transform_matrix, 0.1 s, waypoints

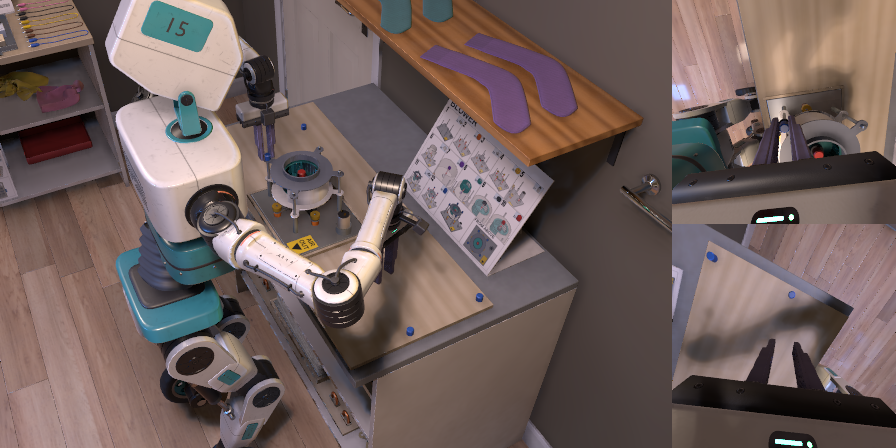R 380 -330 946, 0 0 -100, -95 -31 0, 33. L 308 173 973, 0 0 -100, 100 0 0, 17. Base. Camera -227 -1247 2142, 34 64 -69, 89 -46 0
right matrix: 0.312 -0.950 0.002 0.380 -0.950 -0.312 -0.001 -0.330 0.001 -0.001 -1.000 0.946; gripper: 0.033
left matrix: 0.000 1.000 0.004 0.308 1.000 0.000 0.000 0.173 0.000 0.004 -1.000 0.973; gripper: 0.017
base: 0.000 0.000 0.000

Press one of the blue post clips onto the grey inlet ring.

right matrix: 0.312 -0.950 0.000 0.380 -0.950 -0.312 0.000 -0.330 0.000 0.000 -1.000 0.946
left matrix: 0.000 1.000 0.003 0.308 1.000 0.000 0.001 0.173 0.001 0.003 -1.000 0.963; gripper: 0.000
